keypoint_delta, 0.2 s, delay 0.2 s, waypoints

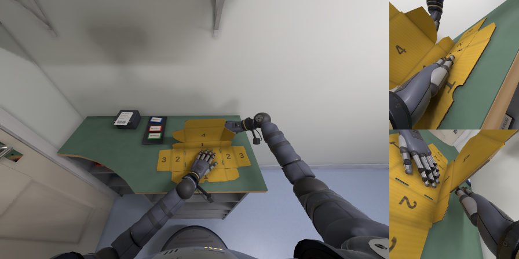R 177 578 480, -14 96 23, -98 -17 13, 29, tips 57 104 74, 27 143 97, 4 153 103, -18 145 97, -40 120 89. L 52 661 321, 12 92 38, -50 38 -78, 30, tips 56 -104 74, 27 -144 97, 5 -153 102, -18 -145 97, -40 -123 85. Base. Head -2 47. Camera 1463, 0 73 68, 100 0 0

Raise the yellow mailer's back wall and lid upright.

R498511478508501497500500505t505498500i501500500m500501499r500500500l500502497 L504516505487500490485510484t498504506i505509509m502504505r500501501l500500500 B500500500
